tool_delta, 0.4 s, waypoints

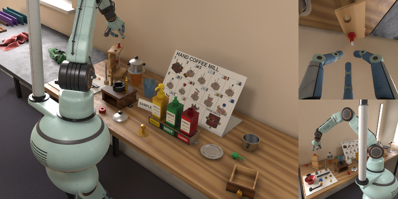R -146 790 1959, 28 82 50, -53 -30 79, 31, tips 0 -24 146, 21 12 147, -20 12 146. Base. Camera 1036, 1 53 85, 100 -3 0

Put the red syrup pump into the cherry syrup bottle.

R522501536501499498501t500500500i501500500m500500500 B500500500
